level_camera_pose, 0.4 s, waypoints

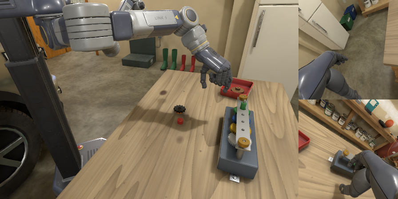R 210 298 534, 2 100 -2, 84 -3 -55, 35, tips 15 13 124, 15 81 125, 6 44 74, -10 40 66, -21 39 59. L 13 242 1107, 0 100 0, -95 0 -32, 96, tips 15 12 123, 21 -106 124, 4 -106 125, -13 -107 122, -28 -104 102. Base. Camera 429, -3 53 85, 100 5 0
R552574384502600498584497445035t500500500i500500500m500500500r500500500l500500500 L503561527500600500405500468096t500500500i500500500m500500500r500500500l500500500 B500500500

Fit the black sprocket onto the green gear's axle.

R526586394502600499591498460034m500500499
